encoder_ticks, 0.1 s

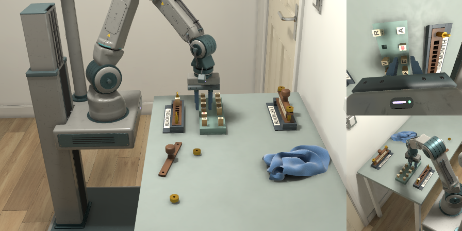R joints -28 19 -53 122 20 49 -128, 433 -124 843, 0 0 -100, -100 0 0, 34. Torso joints 369. Camera 405 -1619 1594, -5 88 -47, 100 3 -4
1732,2259,1442,3437,2272,2601,596,34,369

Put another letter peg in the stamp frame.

1746,2272,1456,3446,2289,2582,581,34,369
